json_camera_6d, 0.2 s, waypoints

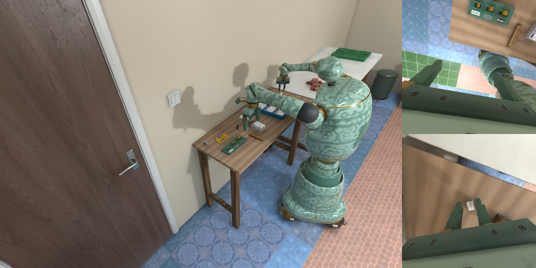R 740 -405 2019, 11 77 63, 97 6 -24, 28. L 288 -58 1251, 11 77 63, 69 -51 51, 110. Base. Camera 1083, -11 -77 -63
{"right": {"position": [0.740, -0.405, 2.019], "rotation": [0.226, -0.632, 0.742, 0.968, 0.062, -0.241], "gripper": 0.028}, "left": {"position": [0.288, -0.058, 1.251], "rotation": [-0.716, -0.377, 0.587, 0.689, -0.514, 0.511], "gripper": 0.110}, "base": [0.000, 0.000, 0.000]}

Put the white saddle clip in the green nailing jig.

{"right": {"position": [0.742, -0.393, 2.029], "rotation": [0.226, -0.632, 0.742, 0.968, 0.062, -0.242], "gripper": 0.028}, "left": {"position": [0.288, -0.058, 1.252], "rotation": [-0.716, -0.377, 0.587, 0.689, -0.514, 0.511], "gripper": 0.110}, "base": [0.000, 0.000, 0.000]}
